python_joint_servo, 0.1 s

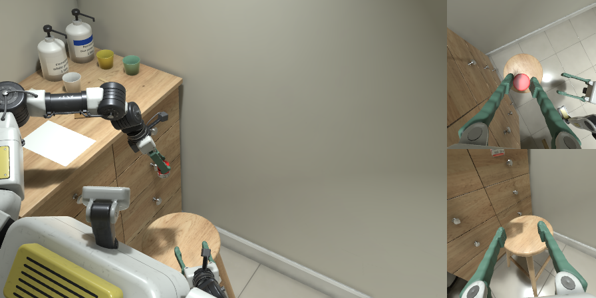R joints 61 26 -61 110 4 -28 -150, 613 47 622, 67 69 -28, 72 -70 0, 75. L joints 157 40 -110 99 -61 8 -64, 731 235 820, 34 -24 -91, -59 -81 0, 37. Torso joints 174. Camera -378 -593 2068, 67 36 -65, 50 -87 3
right.servo_j([1.072, 0.449, -1.064, 1.924, 0.074, -0.495, -2.621])
right.gripper.move(0.075)
left.servo_j([2.738, 0.697, -1.916, 1.722, -1.059, 0.142, -1.121])
left.gripper.move(0.037)
torso.move(0.174)

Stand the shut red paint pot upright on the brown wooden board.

right.servo_j([1.076, 0.470, -1.060, 1.963, 0.047, -0.544, -2.596])
left.servo_j([2.835, 0.696, -1.913, 1.701, -1.147, 0.175, -0.989])
left.gripper.move(0.028)
torso.move(0.173)
